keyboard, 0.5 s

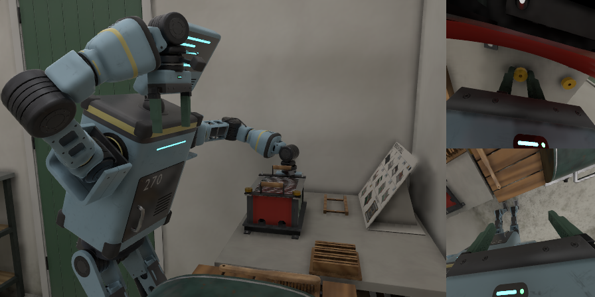R -118 90 823, 0 100 0, -41 0 -91, 110. L 283 510 1543, 0 100 0, -96 0 28, 27. Base. Camera 532, 0 18 98, 100 2 0

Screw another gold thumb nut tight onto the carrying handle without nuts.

L> r95 q3 x26
